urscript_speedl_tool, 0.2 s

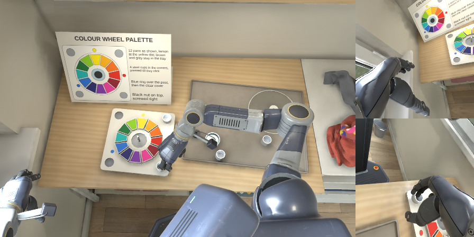R -15 1018 295, 1 100 -1, -69 0 -72, 44, tips 15 17 124, 24 76 126, 7 76 125, -10 40 66, -21 39 59. L -378 795 130, 0 100 0, 33 0 -94, 96, tips 15 12 123, 21 -106 124, 4 -106 125, -13 -107 122, -28 -104 102. Base. Camera 1847, 0 91 41, 100 0 0

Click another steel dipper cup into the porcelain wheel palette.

speedl(in_tool([0.140, -0.205, 0.002, 0.00, 0.00, 0.00]), a=5) # right
rq_move(138) # right
set_thumb([0.000, 0.000, 0.000]) # right
set_index([0.000, 0.000, 0.000]) # right
set_middle([0.000, 0.000, 0.000]) # right
set_ring([0.000, 0.000, 0.000]) # right
set_little([0.000, 0.000, 0.000]) # right
speedl(in_tool([0.002, 0.001, -0.001, 0.00, 0.00, 0.00]), a=5) # left
rq_move(0) # left
set_thumb([0.000, 0.000, 0.000]) # left
set_index([0.000, 0.000, 0.000]) # left
set_middle([0.000, 0.000, 0.000]) # left
set_ring([0.000, 0.000, 0.000]) # left
set_little([0.000, 0.000, 0.000]) # left
set_base([0.000, 0.000, 0.00])
